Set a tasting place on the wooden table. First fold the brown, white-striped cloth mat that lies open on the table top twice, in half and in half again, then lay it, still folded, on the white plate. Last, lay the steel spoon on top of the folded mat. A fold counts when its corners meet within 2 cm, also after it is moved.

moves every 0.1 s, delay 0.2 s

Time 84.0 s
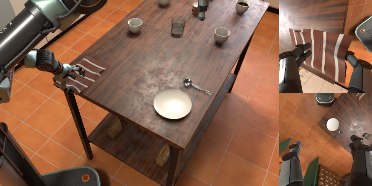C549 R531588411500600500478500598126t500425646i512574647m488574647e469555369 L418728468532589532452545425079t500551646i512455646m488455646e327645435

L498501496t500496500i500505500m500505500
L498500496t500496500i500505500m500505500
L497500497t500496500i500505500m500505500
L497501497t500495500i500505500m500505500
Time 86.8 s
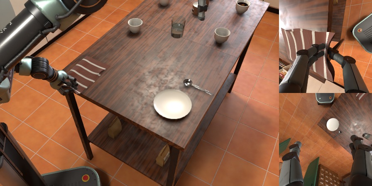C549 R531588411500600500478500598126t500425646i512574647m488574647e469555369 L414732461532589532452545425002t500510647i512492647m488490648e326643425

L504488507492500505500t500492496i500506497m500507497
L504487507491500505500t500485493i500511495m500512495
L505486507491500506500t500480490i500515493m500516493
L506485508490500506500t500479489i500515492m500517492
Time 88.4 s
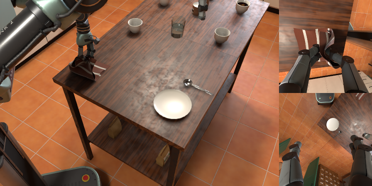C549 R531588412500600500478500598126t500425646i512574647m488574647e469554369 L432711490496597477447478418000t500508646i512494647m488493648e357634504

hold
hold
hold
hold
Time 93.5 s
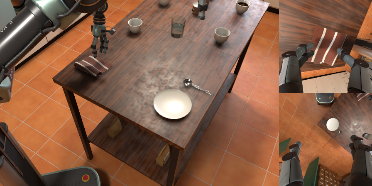C549 R531588412500600500478500598126t500425646i512574647m488574647e468554369 L443715507492593465467464413060t500540646i512462647m488462647e375645499

L495496497504484502500
L495496497505484502500
L496495497505484502500
L496495497504484502500
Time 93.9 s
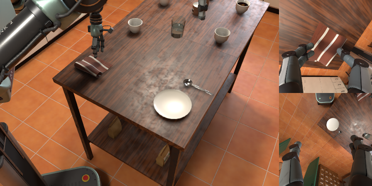C549 R531588412500600500478500598126t500425646i512574647m488574647e469554369 L442714507497595469489469406060t500540646i512462647m488462647e369641502

L495496497504484502500
L495496497504484502500
L495496497504484502500
L495495498505484502500
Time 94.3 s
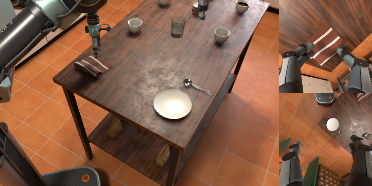C549 R531588412500600500478500598126t500425646i512574647m488574647e469554369 L440712506500597475512475404060t500540646i512462647m488462647e365637504

L495496497505484502500
L496496497504484502500
L496496497504483502500
L495495498504484502500
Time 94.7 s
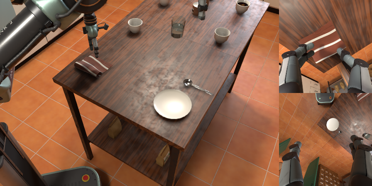C549 R531588412500600500478500598126t500425646i512574647m488574647e469555369 L439711505503598482538483409060t500540646i512462647m488462647e361632507

L495495497504484502500
L495496497505483502500
L496496497505484502500
L496496497504484502500
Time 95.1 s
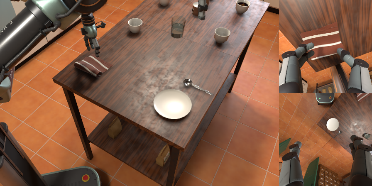C549 R531588412500600500478500598126t500425646i512574647m488574647e469555369 L437710505503599488556488418060t500540646i512462647m488462647e359629508

L495496497504484502500
L495496497504484502500
L496495497504485502500
L497496497503488502500
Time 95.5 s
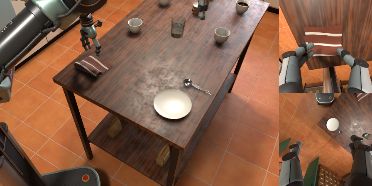C549 R531588412500600500478500598126t500425646i512574647m488574647e469555369 L436709505502600495574495433060t500540646i512462647m488462647e358628508

L497497498503491502500
hold
L498498499501498500500
L499499499
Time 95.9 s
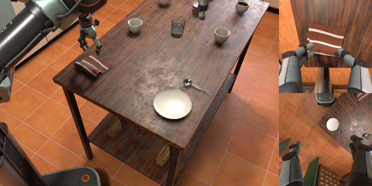C549 R531588412500600500478500598126t500425646i512574647m488574647e469555369 L435708504500600500584500446060t500540646i512462647m488462647e358629507

hold
L498500500
L494503508501500502500
L490509518502500504500
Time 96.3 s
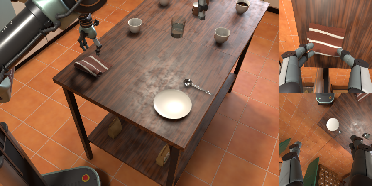C549 R531588412500600500478500598126t500425646i512574647m488574647e469555369 L435708504500600500584500446060t500540646i512462647m488462647e358629507

L486514527503500505500
L484517533504500506500
L483519536505500507500
L483520535505500507500
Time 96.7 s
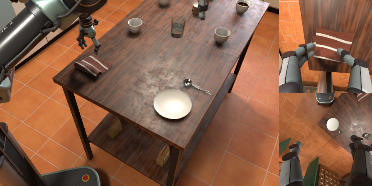C549 R531588412500600500478500598126t500425646i512574647m488574647e469555369 L430714515493600503584508446060t500540646i512462647m488462647e358630507

L484520529505500506500
L487520523504500505500
L492519513
L497517505501501501500
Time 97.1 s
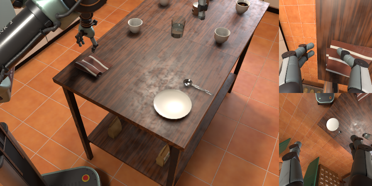C549 R531588412500600500478500598126t500425646i512574647m488574647e469555369 L424722527485598509583518447060t500540646i512462647m488462647e360635504

L499516501
L499513500501500500500
L499508499
L497503499
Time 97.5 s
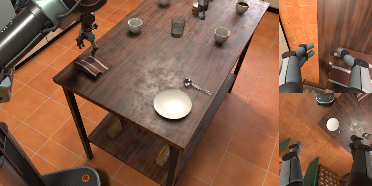C549 R531588412500600500478500598126t500425646i512574647m488574647e469554369 L423729530483598510582519447059t500539645i512462647m488462647e363643499

L494503498500499501500
L490503497500497501500
L487503496500496501500
L485503495501496501500
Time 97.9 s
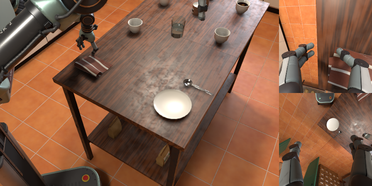C549 R531588411500600500478500598126t500425646i512574647m488574647e469555369 L423730530484598510583519447059t500538645i512462647m488462647e363642499

L484503494501496502500t500501501
L485503494500496502500
L485503495500497502500
L486503496500497502500
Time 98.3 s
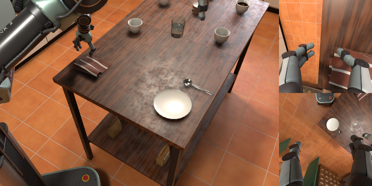C549 R531588411500600500478500598126t500425646i512574647m488574647e469555369 L418730528484598509586518453060t500539645i512462647m488462647e358639500

L489503496
L493502498
L495497499
L495491499
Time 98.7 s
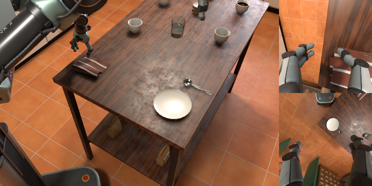C549 R531588411500600500478500598126t500425646i512574647m488574647e469555369 L416730527484598508588518455060t500540645i512462647m488462647e357637501

L497483499
L501478496
L508478488499501498500t500499500
L515481480498503495500
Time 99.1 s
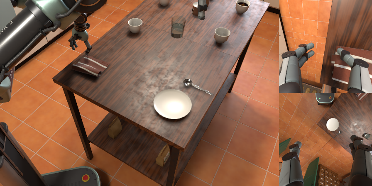C549 R531588412500600500478500598126t500425646i512574647m488574647e469555369 L415724527482598508587519455061t500540646i512462647m488462647e356631505

L520486474497504494500
L523490471496504493500
L524493471495504493500
L524493472496504493500
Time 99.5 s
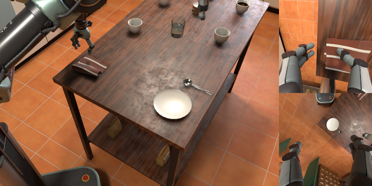C549 R531588411500600500478500598126t500425646i512574647m488574647e469554369 L423719517490599505586511450060t500539646i512462647m488462647e355629507

L519495477497503494500
L514496483497502495500
L507497490
hold
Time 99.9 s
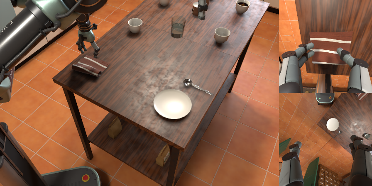C549 R531588412500600500478500598126t500425646i512574647m488574647e469555369 L431717509498600501584502446060t500539646i512462647m488462647e356633504

hold
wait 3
L498498499
hold
hold
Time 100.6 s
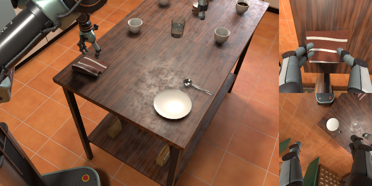C549 R531588412500600500478500598126t500425646i512574647m488574647e469555369 L432717507500600499584500446060t500539646i512462647m488462647e356634503

hold
L496500499499503499500t500491500i500508500m500509500
L493501500498506499500t500488500i500512500m500512500
L491501501497508498500t500488500i500512500m500512500
